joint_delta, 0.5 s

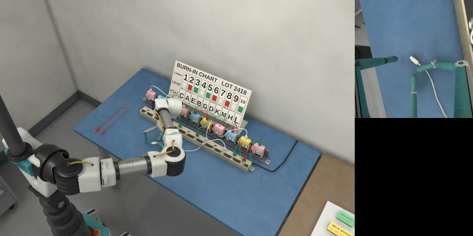R joints 81 43 -90 93 102 -81 92, 555 -162 791, -26 26 -93, 66 -66 -37, 43, tips 0 -55 187, 12 7 168, -12 7 168. Torso joints 317. Base. Camera -272 -955 2300, 52 40 -75, 57 -82 -4

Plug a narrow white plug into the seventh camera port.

R483485484494473547552505t500492502i500500501m500500500 B500500500
